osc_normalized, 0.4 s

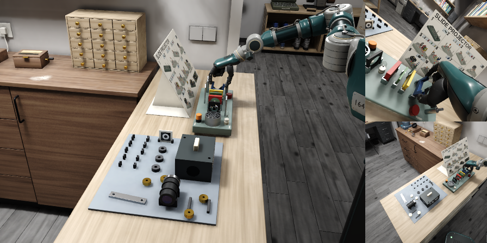R 209 -643 119, 14 -6 -99, 86 -48 15, 34, tips 15 13 124, 15 79 125, 6 45 63, -10 42 56, -22 42 51. Base. Camera 865 575 695, -33 -81 -49, -93 36 2

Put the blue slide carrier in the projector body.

[0.019, -0.007, -0.012, 0.065, 0.109, 0.001, 0.62, 0.000, 0.000, 0.000, 0.000, 0.000, 0.000, 0.000, 0.000, 0.000, 0.000, 0.000, 0.000, 0.000, 0.000, 0.000, 0.000, 0.000, 0.000]
